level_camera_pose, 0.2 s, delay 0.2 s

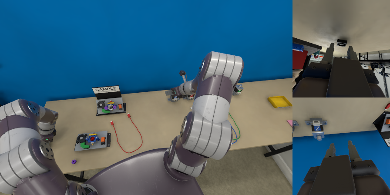R 153 613 515, -41 77 49, -86 -15 -49, 43. L -590 742 224, -45 79 -41, 65 -2 -76, 45. Base. Camera 772, 0 79 61, 100 0 0
R538653379459577549414485451043 L352686306455579459565498424045 B500500500

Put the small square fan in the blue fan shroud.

L351687305455579460565499424045
